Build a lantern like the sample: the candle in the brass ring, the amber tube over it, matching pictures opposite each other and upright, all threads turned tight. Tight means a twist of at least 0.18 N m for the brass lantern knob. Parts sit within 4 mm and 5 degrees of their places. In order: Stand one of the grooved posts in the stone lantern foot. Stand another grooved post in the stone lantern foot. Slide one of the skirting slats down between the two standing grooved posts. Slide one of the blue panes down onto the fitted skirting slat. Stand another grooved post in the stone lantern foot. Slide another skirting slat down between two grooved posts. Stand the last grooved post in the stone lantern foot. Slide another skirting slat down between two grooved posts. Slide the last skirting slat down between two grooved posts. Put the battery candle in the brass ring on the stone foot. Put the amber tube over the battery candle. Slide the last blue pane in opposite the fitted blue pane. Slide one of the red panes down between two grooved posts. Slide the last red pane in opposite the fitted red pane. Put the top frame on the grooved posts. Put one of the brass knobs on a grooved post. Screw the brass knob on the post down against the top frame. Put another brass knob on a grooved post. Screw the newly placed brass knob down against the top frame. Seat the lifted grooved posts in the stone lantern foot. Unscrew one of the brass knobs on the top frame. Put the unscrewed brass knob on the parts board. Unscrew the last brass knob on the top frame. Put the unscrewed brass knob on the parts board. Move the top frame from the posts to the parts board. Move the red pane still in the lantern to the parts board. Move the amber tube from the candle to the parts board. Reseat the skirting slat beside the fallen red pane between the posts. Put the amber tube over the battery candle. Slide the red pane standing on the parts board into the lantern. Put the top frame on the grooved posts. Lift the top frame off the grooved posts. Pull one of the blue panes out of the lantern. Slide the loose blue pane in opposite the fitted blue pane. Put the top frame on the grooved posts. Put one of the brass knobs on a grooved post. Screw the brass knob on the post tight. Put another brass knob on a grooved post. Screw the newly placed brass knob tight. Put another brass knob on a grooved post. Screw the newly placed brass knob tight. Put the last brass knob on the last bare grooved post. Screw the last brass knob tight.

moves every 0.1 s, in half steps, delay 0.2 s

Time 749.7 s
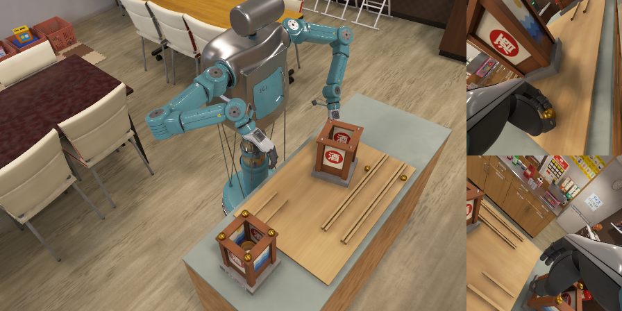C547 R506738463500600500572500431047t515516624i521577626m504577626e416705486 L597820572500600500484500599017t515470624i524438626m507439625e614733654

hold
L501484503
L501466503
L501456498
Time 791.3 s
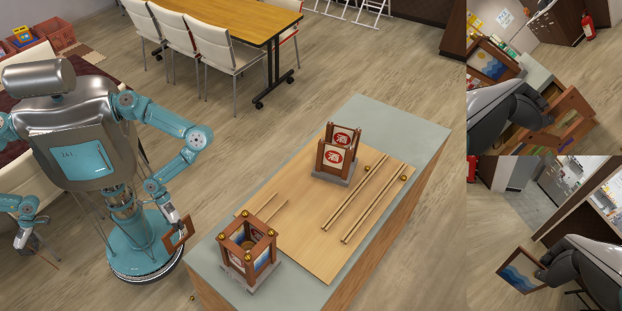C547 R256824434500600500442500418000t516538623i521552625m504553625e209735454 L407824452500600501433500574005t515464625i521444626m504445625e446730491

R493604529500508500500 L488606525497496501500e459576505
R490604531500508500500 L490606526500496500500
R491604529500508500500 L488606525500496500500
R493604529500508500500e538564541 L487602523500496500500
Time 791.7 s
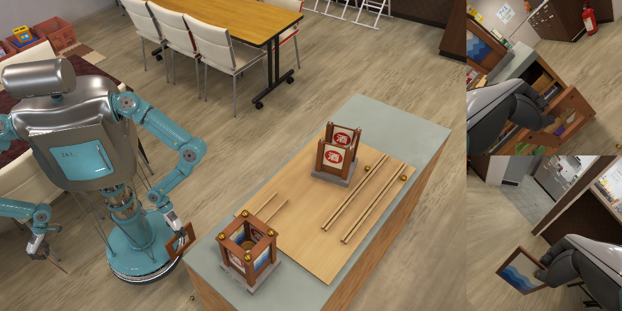C547 R254847441500600500438500421000t516538623i521552625m504553625e216749457 L404847457500600500430500572005t515464625i521444626m504445625e437746489

R493592528500506500500e538556541 L489592522500496500500e446562517
R493574523500504500500e536542529 L493576519e453552522
R496542511 L496544511500498500500
R499514504 L499514502
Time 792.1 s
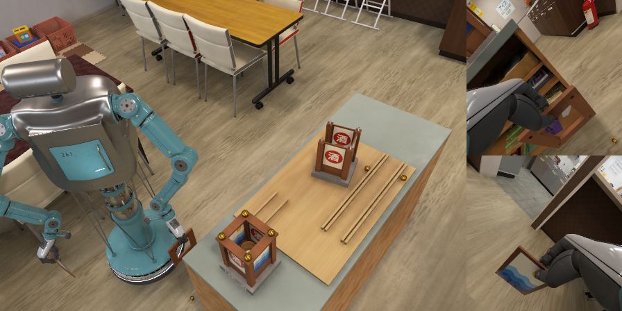C547 R253868447500600500434500425000t516538623i521552625m504553625e225762465 L402868462500600500428500570005t515464625i521444626m504445625e426760491

Lt500484495
hold
hold
R498500499
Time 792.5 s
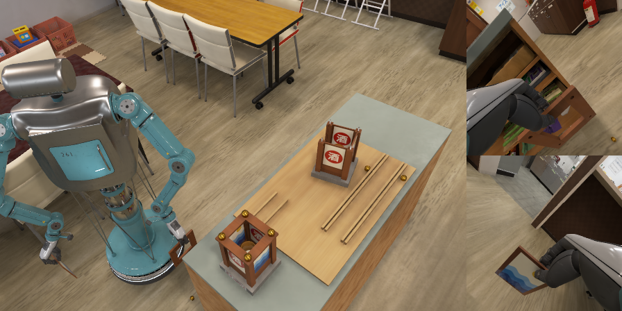C547 R253872448500600500434500425000t516538623i521552625m504553625e228765467 L402872463500600500428500569005t515464625i521444626m504445625e422764493

R500504500e495506507 L500502500e502506507
R499510502e491516518 L500510500e503516519
R499518502e487526523 L499518502e505526526
R500524500e488532521 L500524500e507534526
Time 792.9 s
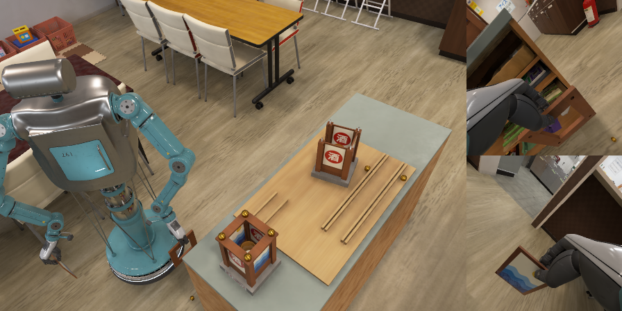C547 R253872448500600500434500425000t516538623i521552625m504553625e227766467 L402872463500600500428500569005t515464625i521444626m504444626e422765493

R500532500e488538519 L500530500e506540524
R500538500e490544520 L500536500e505546521
R500544500e493550519 L500544500e503550520
R499550502e495552517 L500550500500500500500e499554519
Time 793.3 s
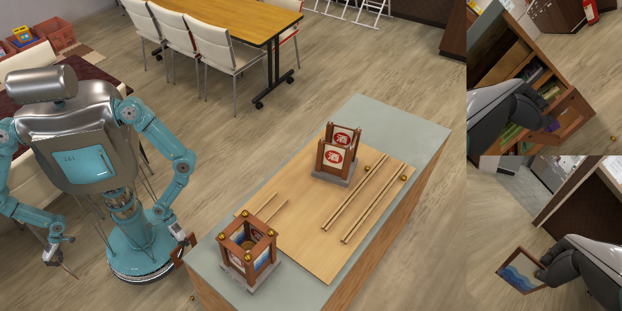C547 R252878448500600501434500425000t516538623i521552625m504553625e225772472 L402878463500600500428500569005t515464625i521444626m504444626e423772499

R500552500e498554516 L500552500e495554517
R500548500e499550514 L499548502e497552514
R500542500e496546511 L499542502e500546511
R500540500e494544509 L500540500500500500500e503544510
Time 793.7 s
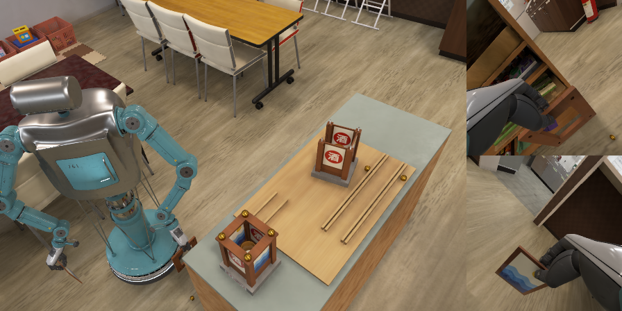C547 R252889448500600501434500425000t516538623i521552625m504553625e225784475 L401889463500600501428499569005t515464625i521444626m504444626e423783503

R502542501e495544507 L500540500e503546508
R500542500e495546507 L500542500e503546508
R499544502e495546507 L500544500e502546507
R500544500e497546507 L500544500e500546506
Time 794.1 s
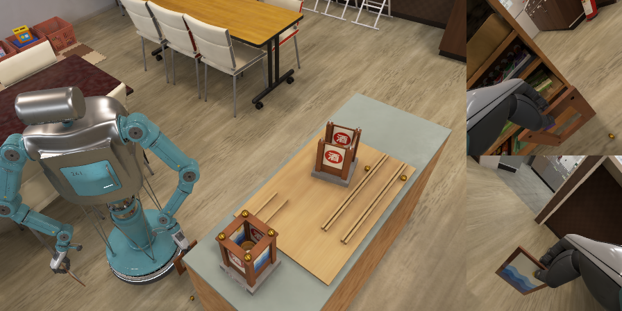C547 R252898448500600500434500425000t516538623i521552625m504553625e224794477 L402898463500600501428499569005t515464625i521444626m504444626e423793505

R502542501e498544506 L499542502t502484494e502544507
R501542503e498544506 L499542502e500544506
R500542500e498544506 L500542500e500544504
R500540500e496544505 L498540499e502544505
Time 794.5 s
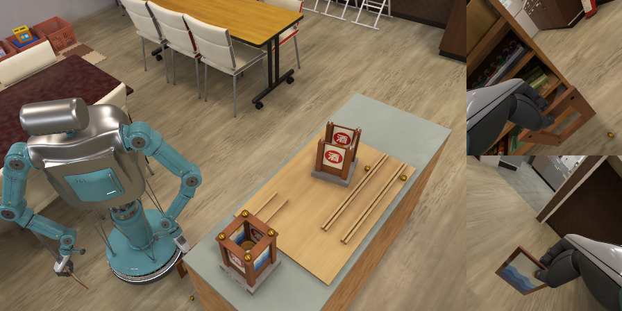C547 R253907449500600500434500425000t516538623i521552625m504553625e223803479 L402908464500600501428499569005t515464625i521444626m504444626e423803506

R500544500503500499500e498544506 L500542500e502546507
R500542500e499544504 L500542500e500544504
R499540502500500500500e499542504 L499542502e500542504
R499540502e499542504 L500540500e502542505
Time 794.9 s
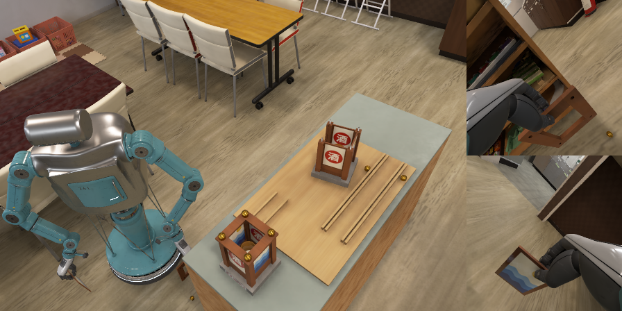C547 R252917448500600501434501425000t516538623i521552625m504553625e223813480 L402917464500600501428499569005t515464625i521444626m504445626e423813507

R500544500e500544504 L500542500e500544504
R500542500e500544504 L500542500e500544504
R500540500e499542504 L499540502502500501500e500542504
R500540500e500542504 L500540500e500542504
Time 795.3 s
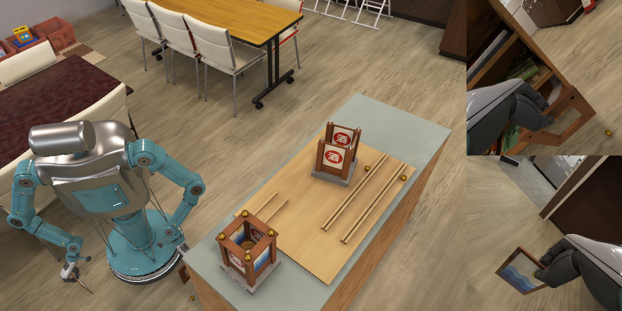C547 R252926449500600501434501425000t516538623i521552625m504553625e223822481 L402926464500600501428499569005t515464625i521444626m504444626e423822508

R500540500e500542504 L501540498e500542504
R500542500e500542504 L500542500e499542504
R500540500e501542503 L499540502e500542504
R500542500e503542503 L498542499e497542503
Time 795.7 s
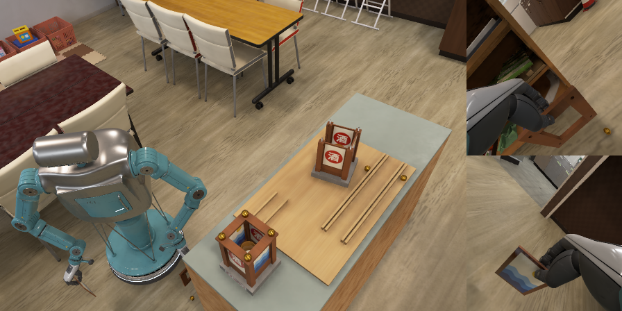C547 R252934449500600501434501425000t516538623i521552625m504553625e223831482 L402935464500600502428499569005t515464625i521444626m504444626e423831509

R500540500e500540504 L500540500e499540504
R500542500e502542505 L500540500e498542506
R500542500e502542505 L500542500e498542506
R500542500e504542506 L500542500e496542505
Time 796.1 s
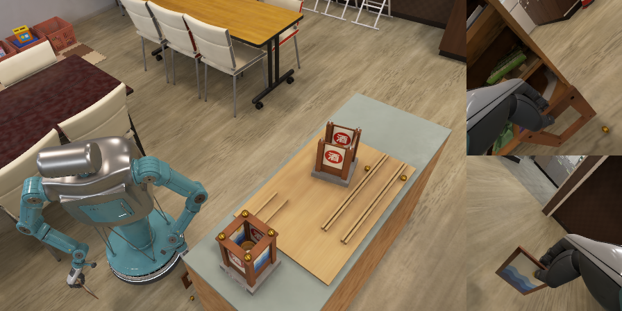C547 R252943449500600501434501425000t516538623i521552625m504553625e223840482 L401943464500600502428499569005t515464625i521444626m504444626e423840509

R500540500e504540506 L500540500498500499500e496540505
R500540500e503540508 L501538498e495540507
R501540498t502513496m501495498e503540508 L501540498e495540507
R501540498e505540509 L500540500e493540508
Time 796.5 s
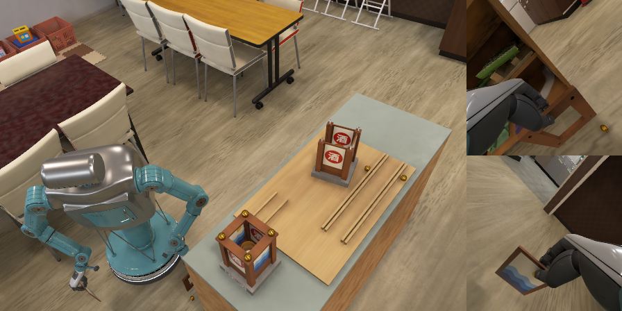C547 R252952449500600501434501425000t516538623i521552625m504553625e224849484 L401952464500600501428499569005t515464625i521444626m504445626e422849511

R500538500e506538511 L500536500e492538510
R501532498498500499500e502534512 L501530498e496534511
R501524498e501528513 L501524498e496528511
R499516497e506518517 L500516496498500499500e490520513
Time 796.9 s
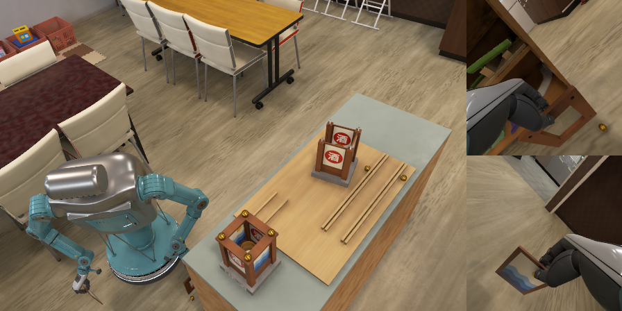C547 R252960448500600501434501425000t516537624i521552625m505553625e225857485 L402960464500600501428499569005t515464625i521444626m504444626e421857512

R498508499e510510519 L501510498e486510514
R500504500e510504513 Le489504511
L499502502
hold
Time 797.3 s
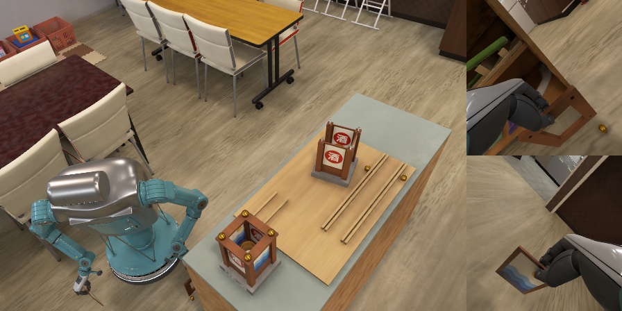C547 R252963448500600501434501425000t516537624i521552625m505553625e225861489 L402963463500600500428500569005t515464625i521444626m504444626e419862515

hold
L500528500498502499500
L501554498496504499500
L501566498497504497500
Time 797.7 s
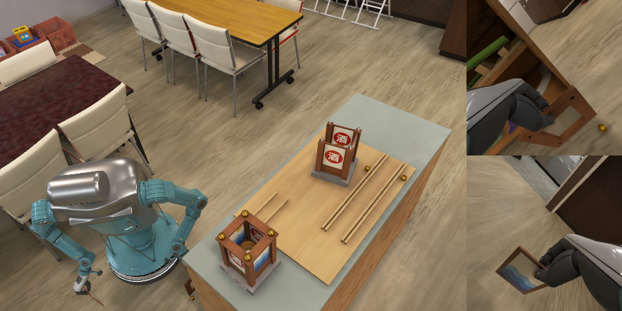C547 R252963448500600501434501425000t516537624i521552625m505553625e226861490 L402964463500600500428500569005t515464625i521444626m504444626e418862516

L501564498497504497500
L500556500
L500548500
L500540500
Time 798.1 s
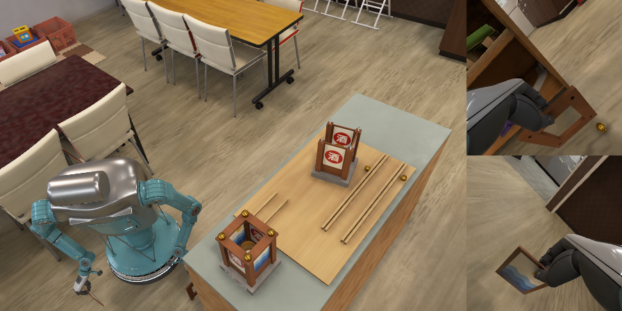C547 R252963448500600501434501425000t516537624i521552625m505553625e226861490 L402978462502600497430503572005t515464625i521444626m504444626e410868510

L500534500
L500520500
hold
hold
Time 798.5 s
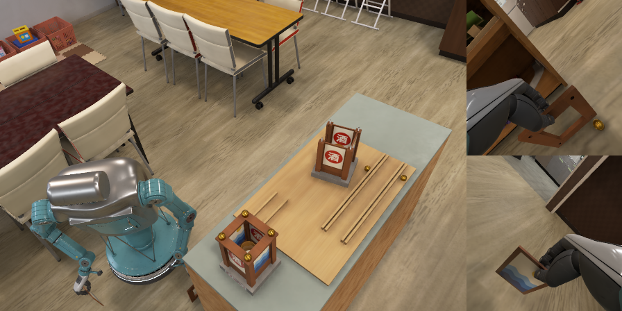C547 R252963448500600501434501425000t516537624i521552625m505553625e226861490 L402986462502600497430503572005t515464625i521444626m504445626e403872503

hold
hold
hold
hold
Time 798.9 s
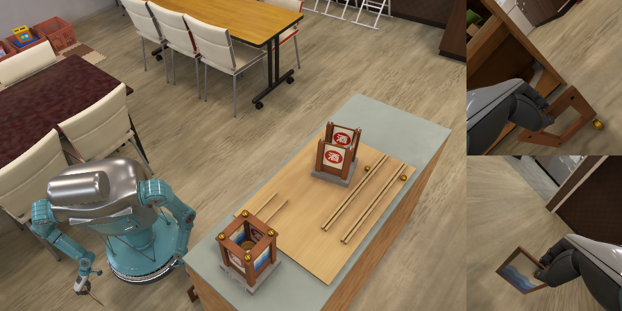C547 R252963448500600501434501425000t516537624i521552625m505553625e226861490 L402986462502600497430503572005t515464625i521444626m504444626e402873503

L502506501
L502510501
L500512500
L498512499
hold
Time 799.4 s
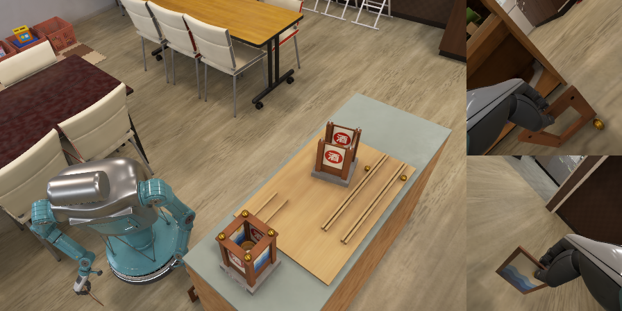C547 R252963448500600501434501425000t516537624i521552625m505553625e226861490 L402987462502600498430503572005t515464625i521444626m504444626e401873501

hold
L499500502
hold
Rt502515495m500496498
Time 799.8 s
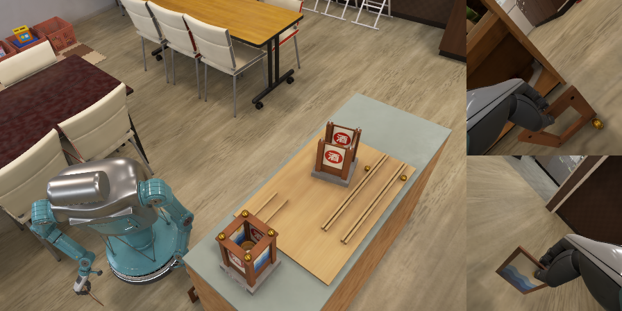C547 R252963448500600501434501425000t516537624i521552625m505553625e226861490 L402989462502600497430503572005t515464625i521444626m504444626e399874499

hold
hold
L500502500
L500504500
hold
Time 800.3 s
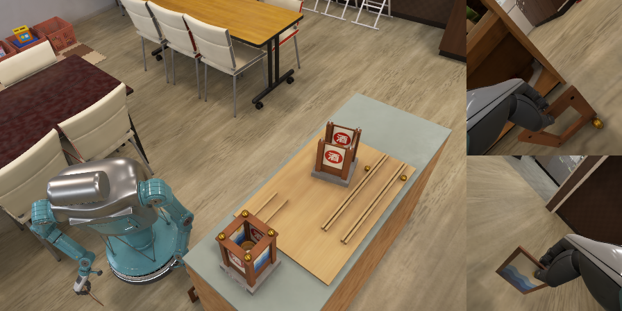C547 R252963448500600501434501425000t516538624i521552625m504553625e226861490 L402989462502600498430503572005t515464625i521444626m504444626e399874500

hold
hold
L500502500
hold
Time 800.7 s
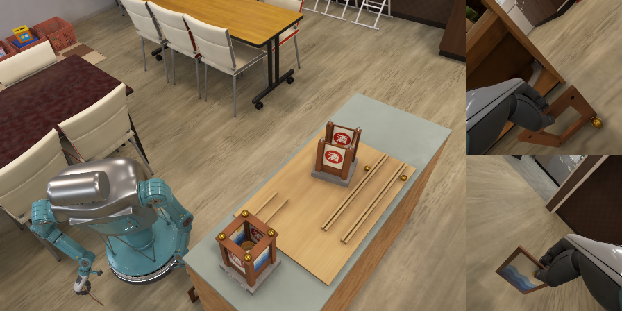C547 R252963448500600501434501425000t516538624i521552625m504553625e226861490 L402989463502600498430503572005t515464625i521444626m504444626e399874499

L500502500
hold
hold
L500502500
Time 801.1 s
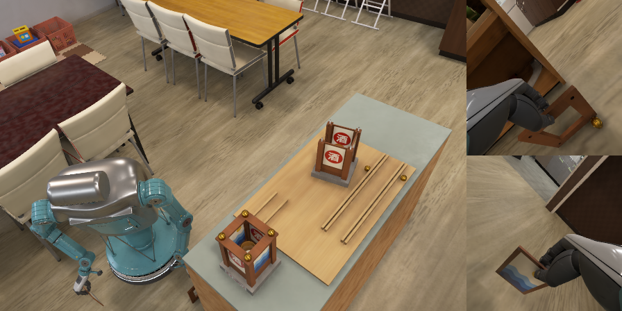C547 R252963448500600501434501425000t516538624i521552625m504553625e226861490 L402990463502600497430503572005t515464625i521444626m504444626e398874498

L502504501
hold
hold
hold
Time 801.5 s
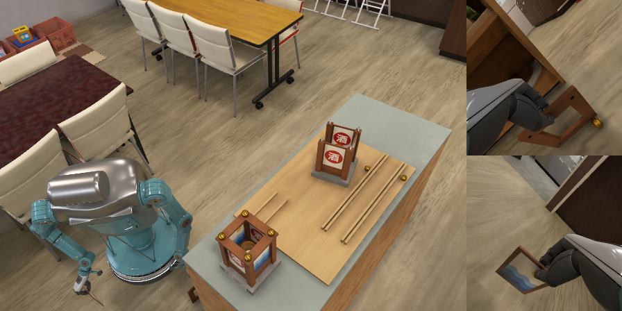C547 R252963448500600501434501425000t516538624i521552625m504553625e226861490 L402990462502600497430503572005t515464624i521444626m504445625e398874498

L500502500
L500500500
hold
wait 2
Lt501492498i500506498m500503499
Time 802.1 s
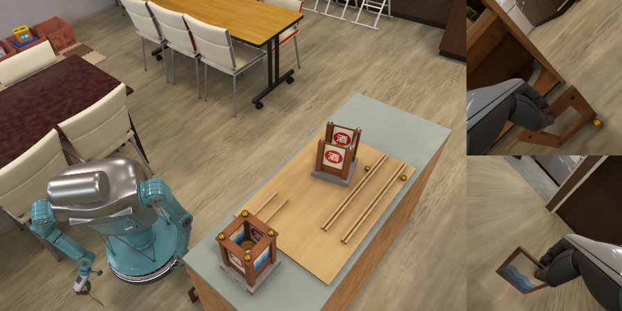C547 R252963448500600501434501425000t516538624i521552625m504553625e226861489 L402990462502600498430503572005t515464624i521444626m504445625e398874498

Lt501500500i500501500m500501500
Lt500501500i500499500m500499500
Lt500501500i500498500m500498500
Lt500501500i500497500m500497500
Lt500502500i500497500m500497500
Lt500506500i500493500m500493500
Lt500504500
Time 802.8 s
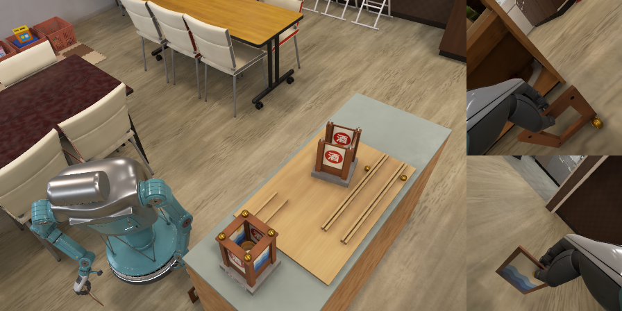C547 R252963448500600501434501425000t516538624i521552625m504553625e226861490 L402990462502600498430503572010t515467625i521442626m504442626e398874498

hold
hold
hold
hold
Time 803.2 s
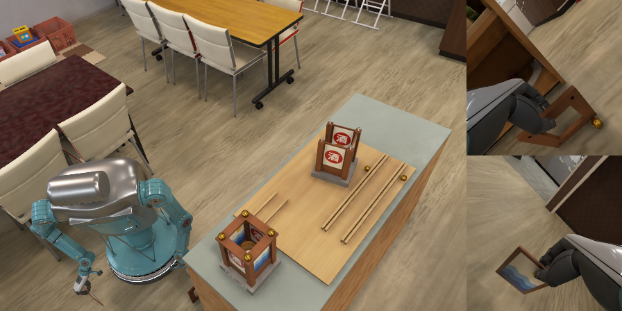C547 R252963448500600501434501425000t516538624i521552625m504553625e226861490 L402990462502600498430503572021t515471625i521435626m504436626e398874498

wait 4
Lt500504500i500497500m501496500
Lt500509500i500491500m501491500
Lt500509500m500491500
hold
hold
hold
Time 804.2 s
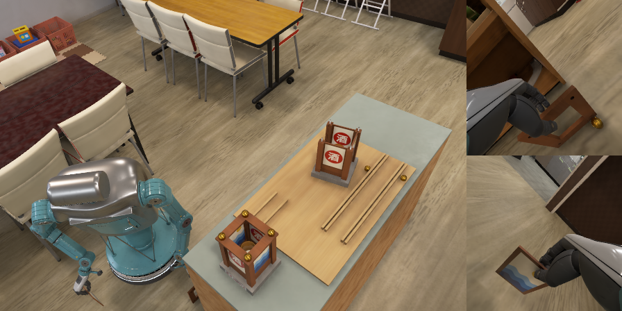C547 R252963448500600501434501425000t516538624i521552625m504553625e226861490 L402990462502600498430503572035t515478625i521428626m504428626e398874498

hold
hold
Ri499490496
hold
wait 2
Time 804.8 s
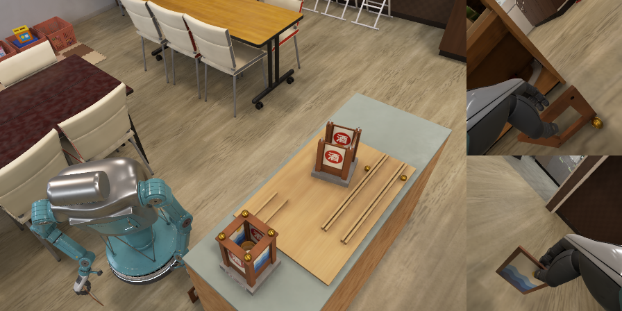C547 R252963448500600501434501425000t516538624i521552625m504553625e226861490 L402990462502600498430503572039t515480625i521426626m504426626e398874498

R500488511 L499490502
R499478523 L497478503
R497472529 L499472504
R498474527 L497470501
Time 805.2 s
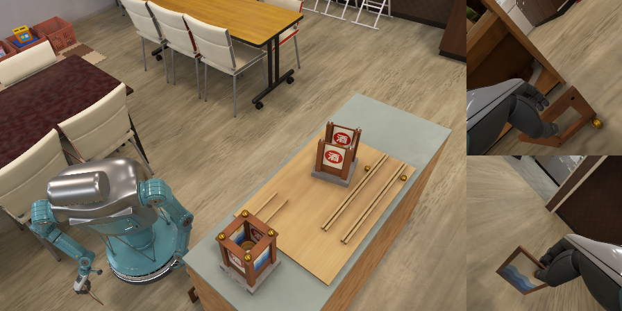C547 R252962449500600501434501425000t516538624i521553625m504553625e225861490 L402988463502600498430503571039t515480625i521426626m504426626e399874499

R498474527 L500458500
R498474527497500501500 L500444500e547474540
R498472527 L503434499e551468539
R498474527 L501430498e548466536
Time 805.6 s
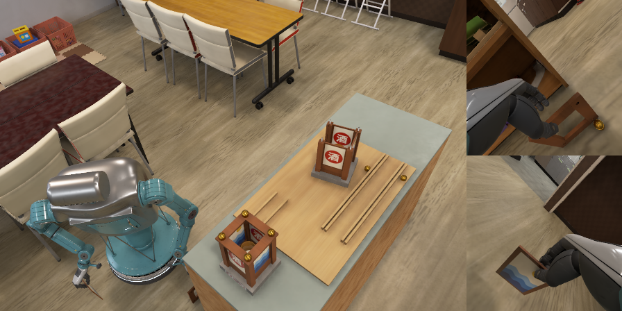C547 R252956455500600500434500425000t516538624i521553625m504553625e222857494 L402980463502600498430503571039t515480625i521426626m504426626e405871507

R498484516 L501430498
L501436498
L501462498
hold
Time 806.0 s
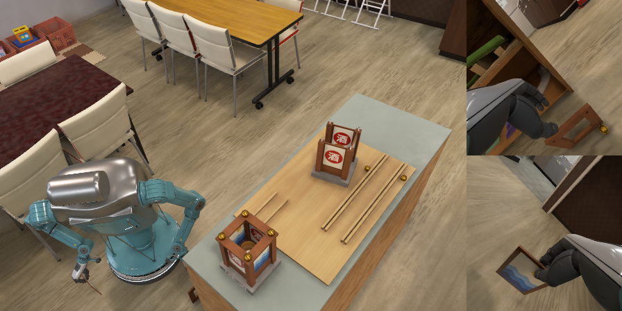C547 R252952460500600499434499425000t516538624i521553625m504553625e220853497 L402965463502600498430503571039t515480625i521426626m504426626e415864515

L500500500
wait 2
L500500500 B500500502
B500500506
B500500513
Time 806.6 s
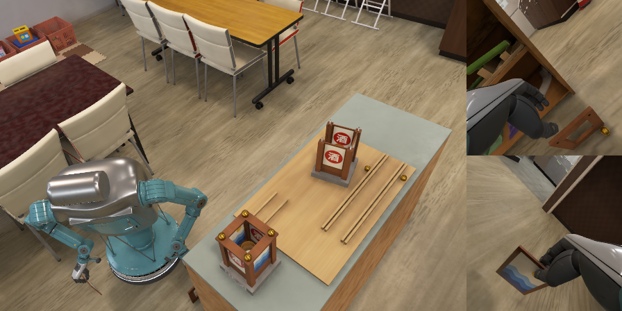C547 R252952460500600499434499425000t516538624i521553625m504553625e220853497 L402962463502600498430503571039t515480625i521426626m504426626e418861517

B500500521
B500500529
B500500535
B500500541
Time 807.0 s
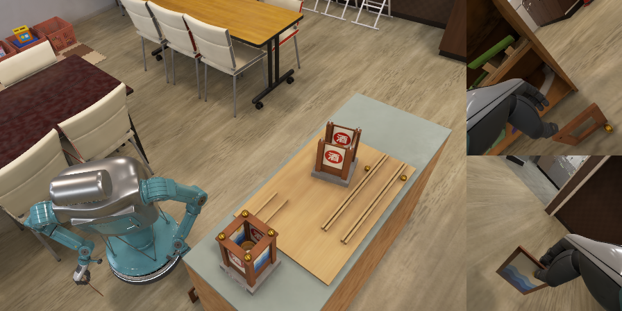C547 R255952456500600499437499422000t516538624i521553625m504553625e221853493 L405962467502600498427503568039t515480625i521426626m504426626e418861521

B500500548
B500500554
B500500559
B500500563
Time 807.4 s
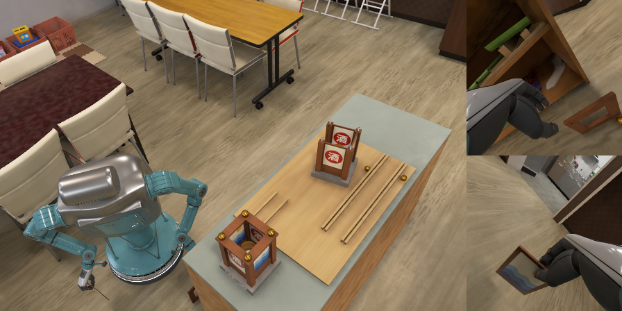C547 R264952448500600499448499414000t516538624i521553625m504553625e225853481 L412962479502600498418503558039t515480625i521426626m504426626e418861533

B500500568
B500500572
B500500576
B500500578
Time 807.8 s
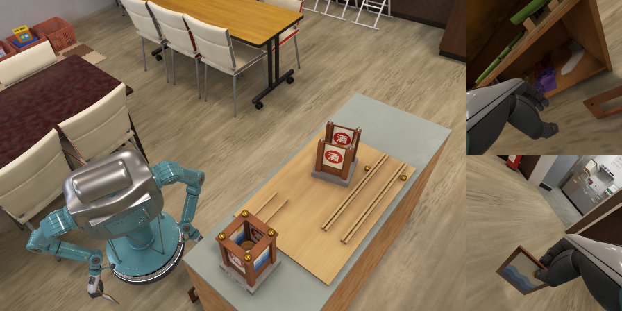C547 R280952439500600499467499406000t516538624i521553625m504553625e235853464 L419962498503600498408503540039t515480625i521426626m504426626e414861552

B500500580
B500500581
B500500583
B500500583
